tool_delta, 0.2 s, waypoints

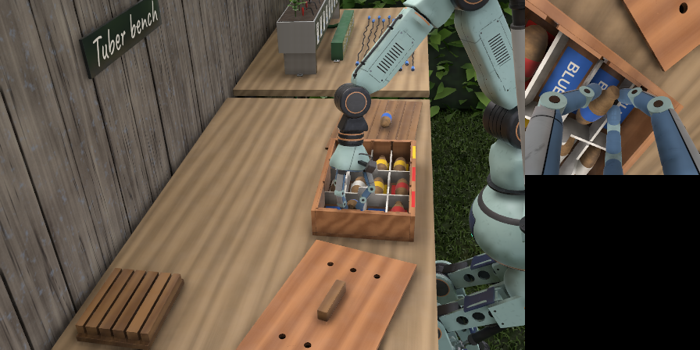R 140 779 1168, -8 97 -25, -99 -5 12, 22, tips 0 -24 148, 10 9 147, -15 11 147. Base. Camera 846, -4 50 86, 100 9 0

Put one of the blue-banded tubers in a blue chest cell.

R500500499500500501511t500494498i505503500m495503500 B500500500
